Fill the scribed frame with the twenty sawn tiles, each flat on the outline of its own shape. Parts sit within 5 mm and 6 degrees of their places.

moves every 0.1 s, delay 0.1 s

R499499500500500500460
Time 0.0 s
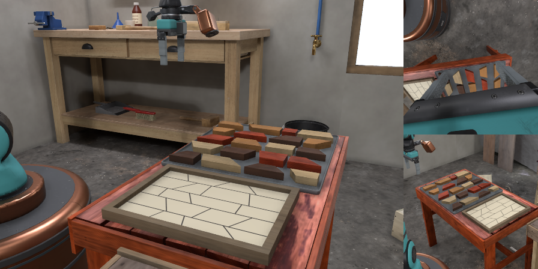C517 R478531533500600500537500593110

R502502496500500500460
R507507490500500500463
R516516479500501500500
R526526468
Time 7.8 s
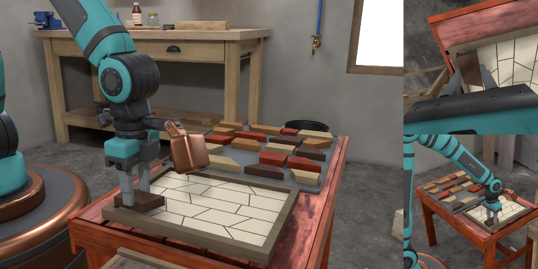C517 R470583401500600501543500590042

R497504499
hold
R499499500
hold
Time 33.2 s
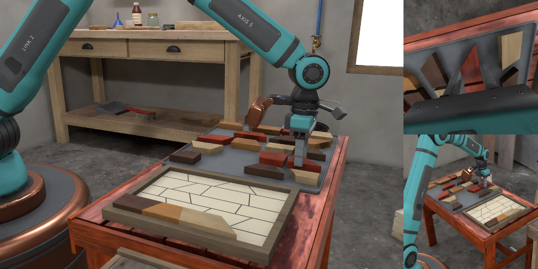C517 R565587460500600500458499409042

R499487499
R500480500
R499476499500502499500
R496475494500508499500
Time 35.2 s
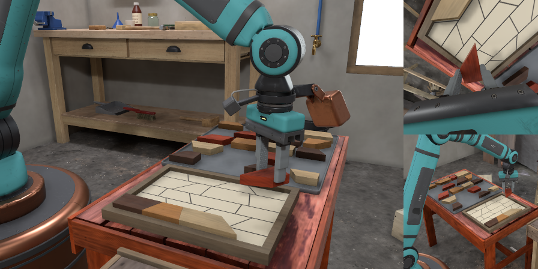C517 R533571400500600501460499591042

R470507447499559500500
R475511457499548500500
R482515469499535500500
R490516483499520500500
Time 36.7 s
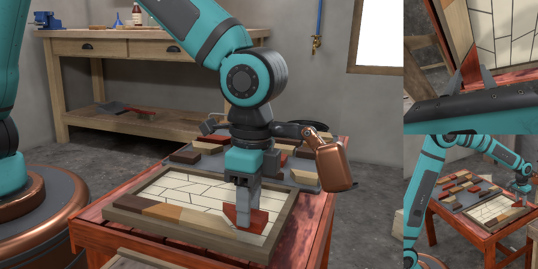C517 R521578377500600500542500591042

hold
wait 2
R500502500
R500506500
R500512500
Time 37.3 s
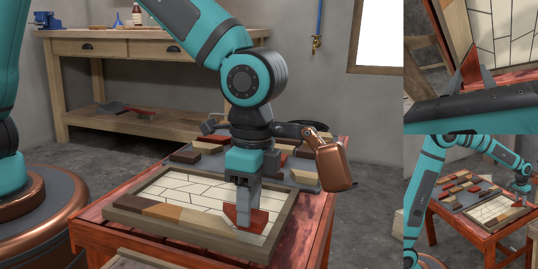C517 R522579378500600500542500591042

R499516500
R499516499
R498513498
R498507498
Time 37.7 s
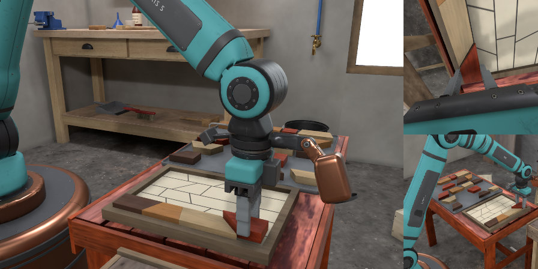C517 R522584377500600500542500591042

hold
hold
hold
R500499500500500500510
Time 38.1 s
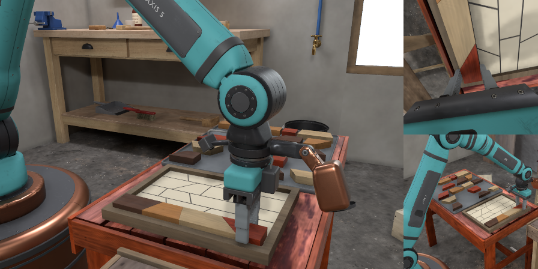C517 R521586377500600500542500591042

R500499500500500500508
hold
hold
R499498501
R499492501
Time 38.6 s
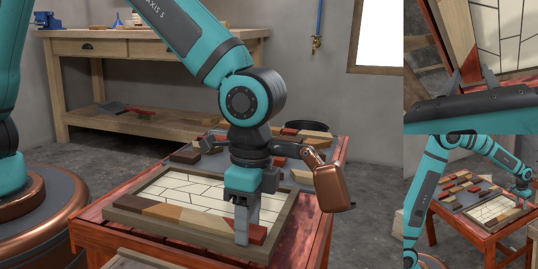C517 R521586377500600500542500591050

R499486503500500500513
R501478511
R502476522
R505476542
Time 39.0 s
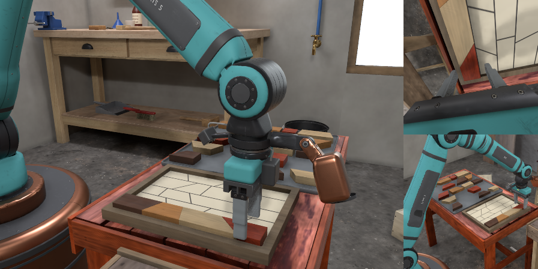C517 R521581378500600500542500591063

R507479559
R509482575
R510487583
R510490587
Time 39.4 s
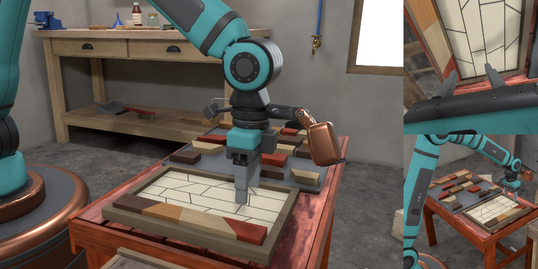C517 R523575397500600500542500591063

R510492588
R510494588
R511495588
R511497588
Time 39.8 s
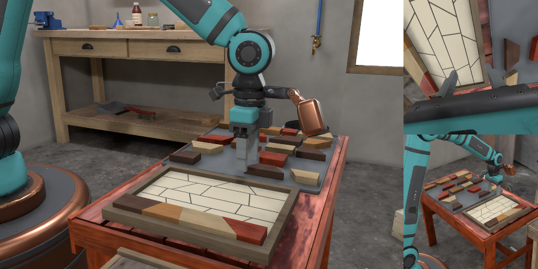C517 R527573425500600500542500591063

R511497588
R510497589
R510498588
R510500588
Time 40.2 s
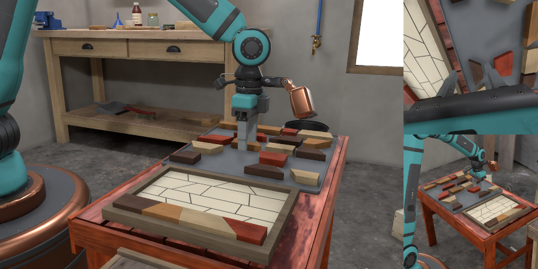C517 R530572454500600500542501591063

R511503587
R511506585
R510509579
R507514564
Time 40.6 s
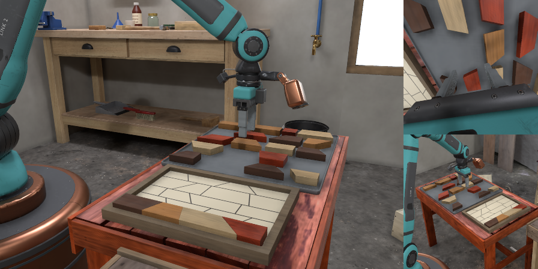C517 R533573482500600499542500591063

R505518547
R503518527
R501516513
R500510504
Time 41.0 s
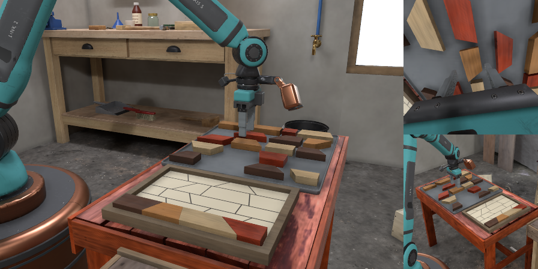C517 R534579497500600500542500591063

hold
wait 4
R499498499
hold
hold
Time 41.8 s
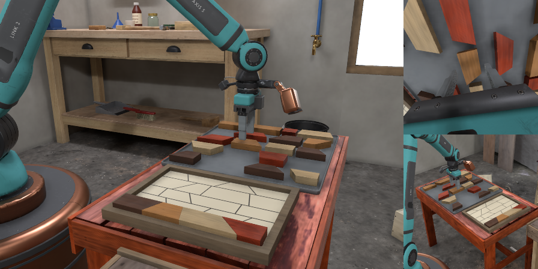C517 R535581497500600500542500591063

R499505499
R499511500
R499514500
R499512500500501500489
R499507500
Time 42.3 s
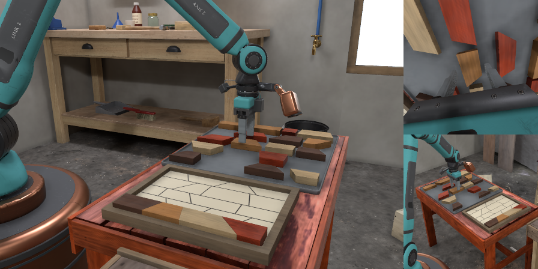C517 R535584497500600500542500591063

hold
hold
R499499500500500500484
hold
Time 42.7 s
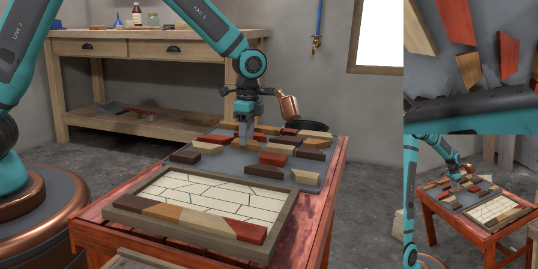C517 R535586497500600500543500590052

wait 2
R499498500
R499493500
R499487499
R499480499
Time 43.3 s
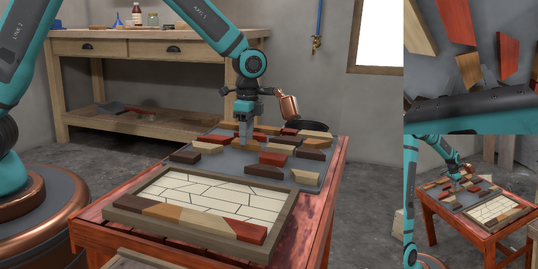C517 R534586498500600500543500590046

R498476498
R494475492
R487476483
R476478467
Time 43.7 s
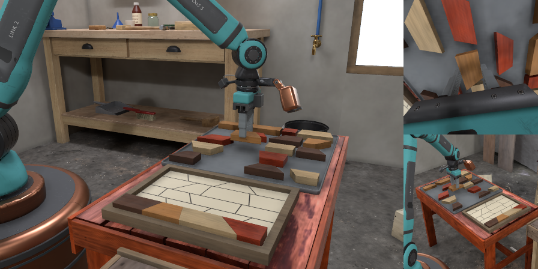C517 R534579496500600500543500590046

R465482453
R457485440
R452488434
R450491431
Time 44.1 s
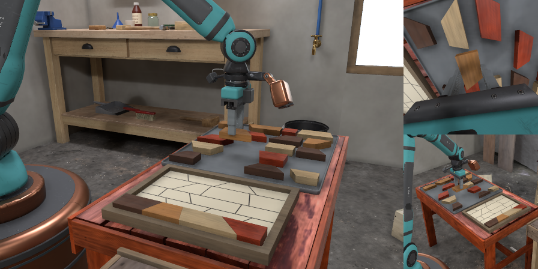C517 R523573481500600501543499590046

R449493430
R448494429
R448495429
R448495429
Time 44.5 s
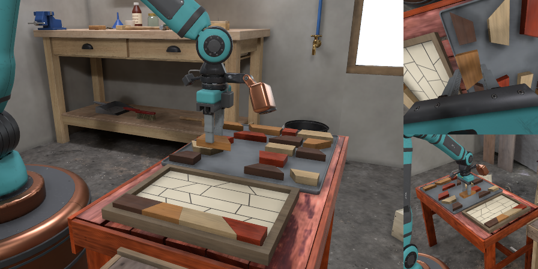C517 R507572458500600501543499590046

R449496429
R449497429
R449500430
R450502432
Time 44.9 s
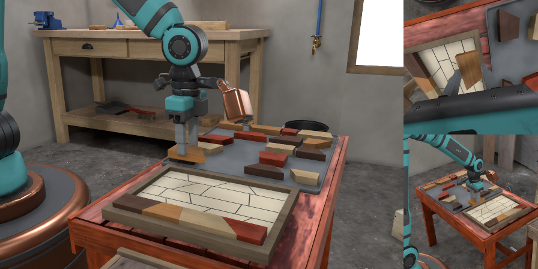C517 R492571435500600501543499590046

R454505437
R462510449
R473514462
R484516478
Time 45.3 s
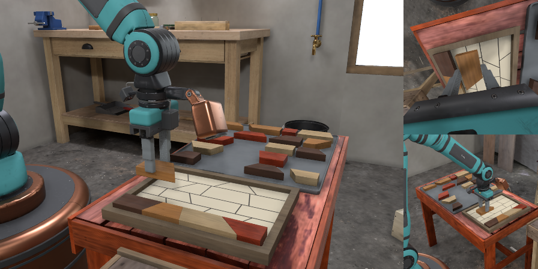C517 R478573416500600501543499590046

R492514489
R497509497
hold
hold
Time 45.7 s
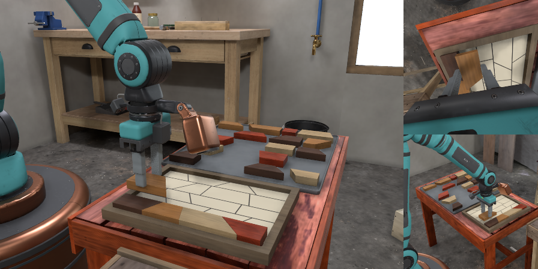C517 R475577412500600500543500590046

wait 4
R500499501
hold
hold
R500502501
R500506501
R500512501
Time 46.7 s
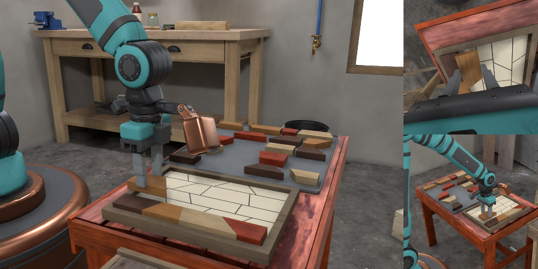C517 R475578412500600500543500590046

R499515500
R498514500
R497509499
R496504499
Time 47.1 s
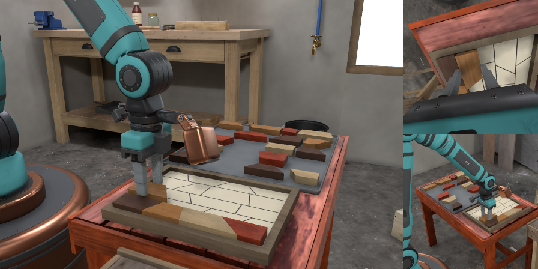C517 R475583412500600500543500590046

R497501499
hold
hold
hold
R499499500500500500510
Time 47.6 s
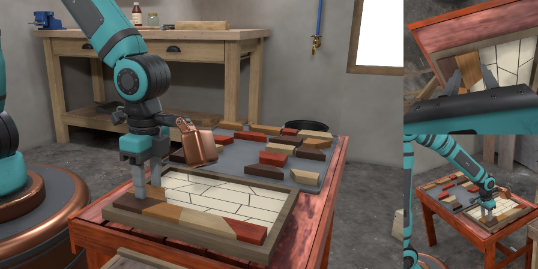C517 R474584412500600500543500590046

R499499500500500500508
hold
hold
R500495500
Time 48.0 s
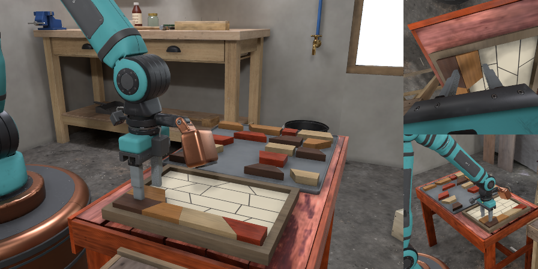C517 R474584412500600500543500590054

R500489501
R501482505500500500509
R504477513
R510477526
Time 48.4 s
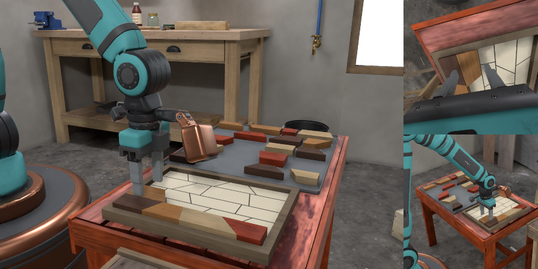C517 R474580412500600500543500590063

R516479542
R521483556
R525488567
R527492571
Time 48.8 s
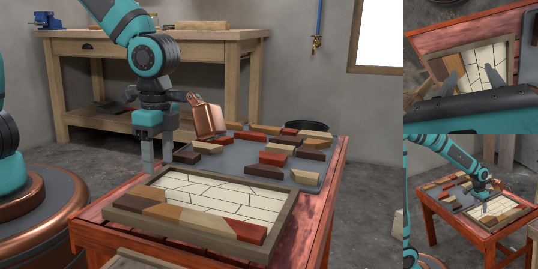C517 R479574426500600500543500590063

R528495574
R528496574
R529497574
R528499574
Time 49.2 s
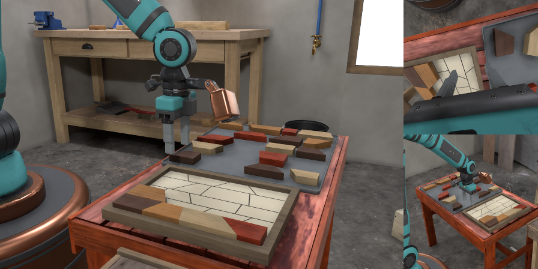C517 R488572449500600499543501590063

R528501574
R528503573
R526507570
R523512560
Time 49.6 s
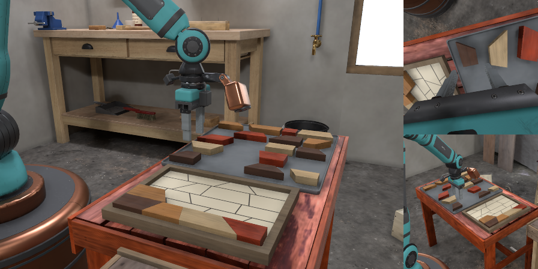C517 R497573473500600499543501590063

R517517547
R512520531
R506518516
R502513506
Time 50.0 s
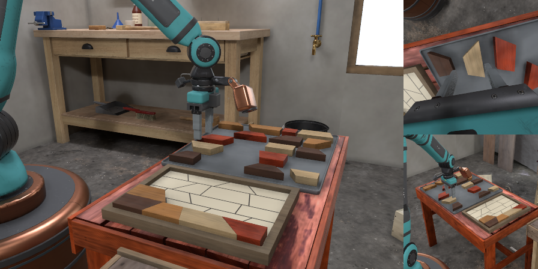C517 R503579488499600500543501590063

R500507501500500499500
hold
R499500500
hold
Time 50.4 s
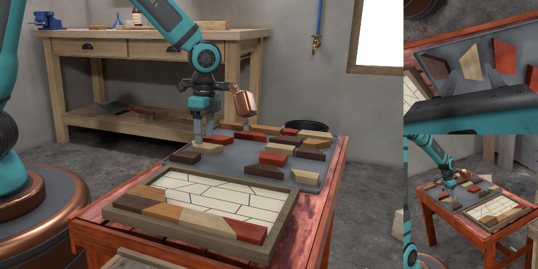C517 R503581489500600500543500590063

hold
hold
hold
R499498499
R499498498
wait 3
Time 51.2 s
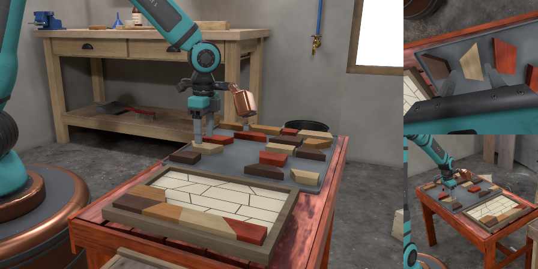C517 R503581489500600500543500590063

R500505501
R500511501
R500514501
R499512500500500500489
R499507500
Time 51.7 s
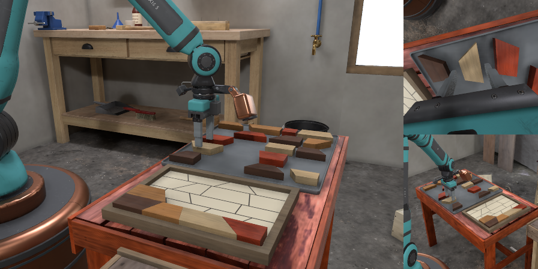C517 R503584489500600500543500590063

hold
hold
R499499500500500500484
hold
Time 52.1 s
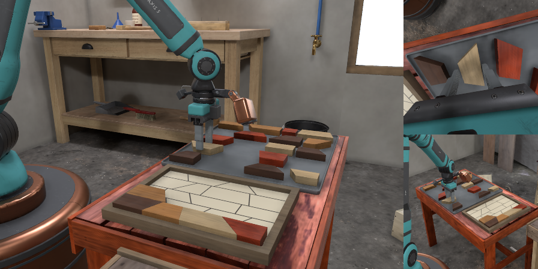C517 R503586489500600500543500590052

hold
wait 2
R499493500
R499488500
R500480500
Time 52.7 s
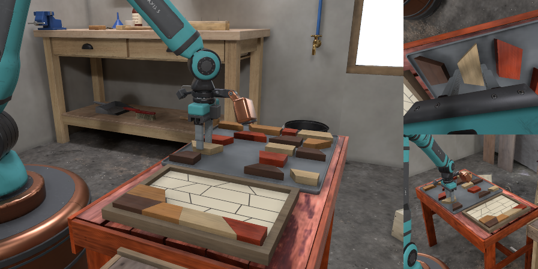C517 R503586489500600500543500590046

R500476498
R499474490
R496475479
R493478461
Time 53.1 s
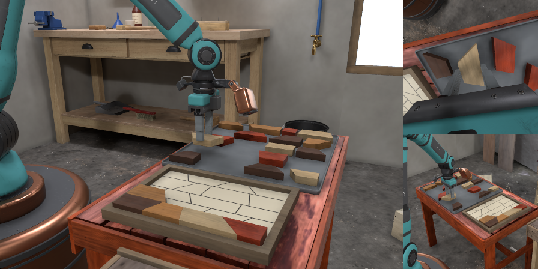C517 R503579488500600500543500590046

R491481445
R489485431
R489489424
R488491420
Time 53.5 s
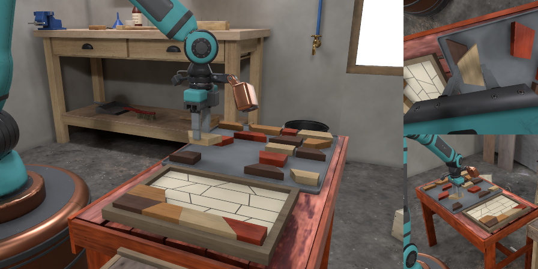C517 R501573470500600500543500590046

R488493418
R488494418
R488495418
R488496418
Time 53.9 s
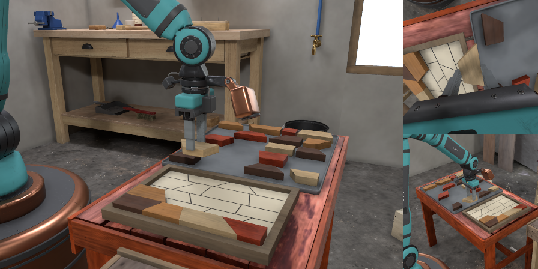C517 R498571444500600500543500590046

R488498418
R488501421
R489505426
R491510440
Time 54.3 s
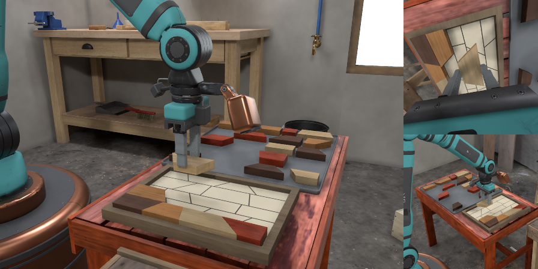C517 R494571418500600500543500590046

R493514456
R496516475
R498515488
R499510496
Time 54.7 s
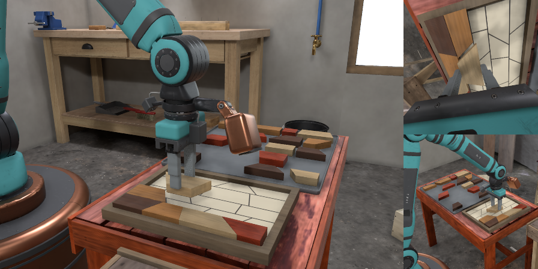C517 R493576404500600500543500590046

R499504500500499500500
hold
R500499501
hold
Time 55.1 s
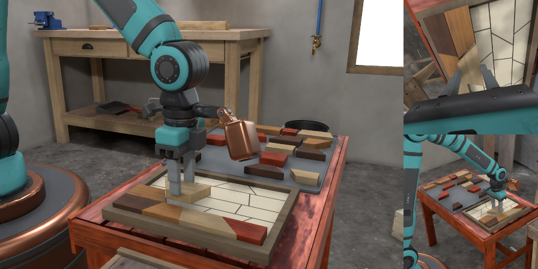C517 R492578403500600500542500591046

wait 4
R500499501
hold
hold
R499502501
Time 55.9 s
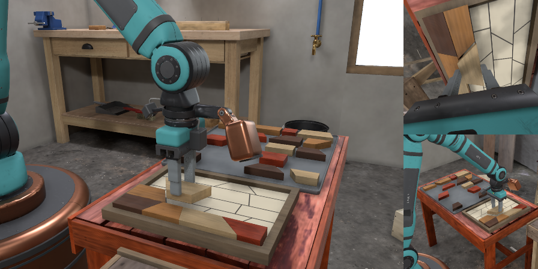C517 R493578404500600500542500591046

R499505500
R499511500500501500500
R499515500
R499514500
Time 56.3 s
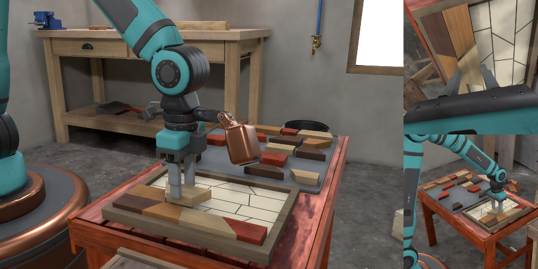C517 R493580404500600500543500590046

R498509499
R497504499
R497501499
hold
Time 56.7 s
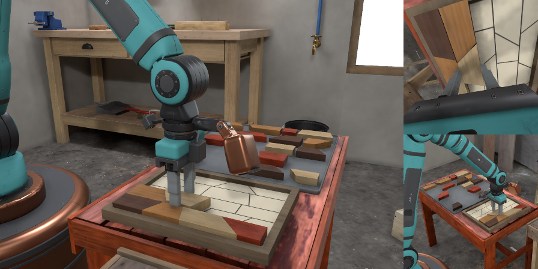C517 R492584403500600500543500590046

hold
R499499500500500500510
R499499500500500500508
hold
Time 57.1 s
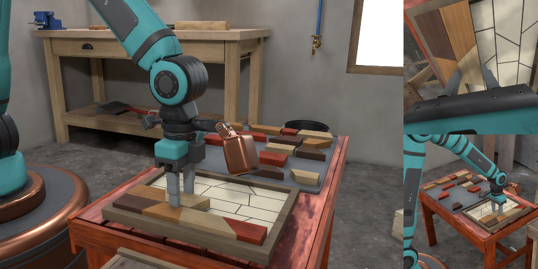C517 R492584403500600500543500590055

hold
R500498501
R500493501
R500486502500499500509
R501480509500493500500
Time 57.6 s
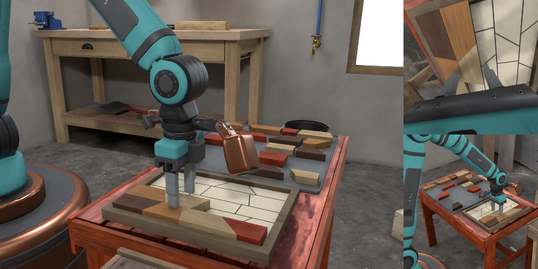C517 R492583403500600500543500590054

R503478519500484500500
R507479536500469500500
R511482551500456500500
R513486565500445500500
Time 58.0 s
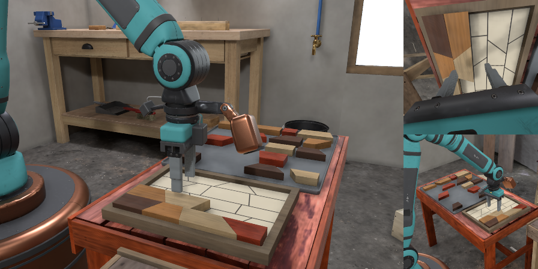C517 R493577410500600500524500597063

R515489572500438499500
R515492576501435500500
R515494577501434500500
R515496577501434500500
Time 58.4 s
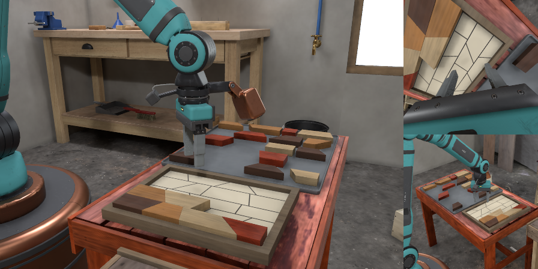C517 R498573433500600499457501590063

R515497577501434500500
R515498577501434500500
R515498577501434500500
R515499577501434500500
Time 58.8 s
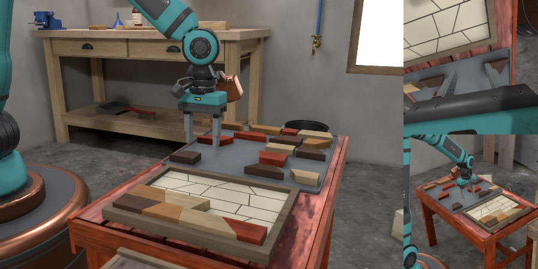C517 R503573458500600499407500537063

R515500577501434500500
R515502577501434501500
R515504576501434501500
R515507574501436501500
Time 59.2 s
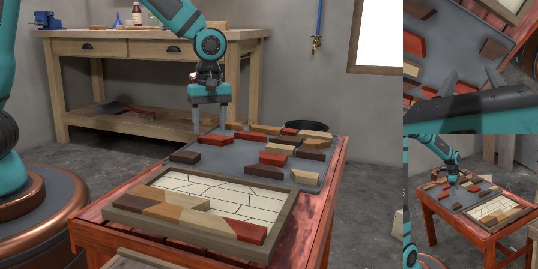C517 R507573483500600499406500465063

R514509568501440500500
R511514556501452500500
R508516541501465500500
R504517524501480500500
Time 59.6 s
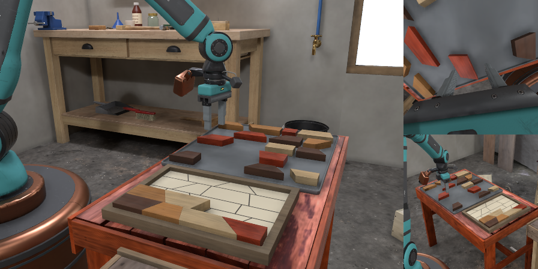C517 R511576504500600499446499416063

R501515511
hold
R499504500
hold
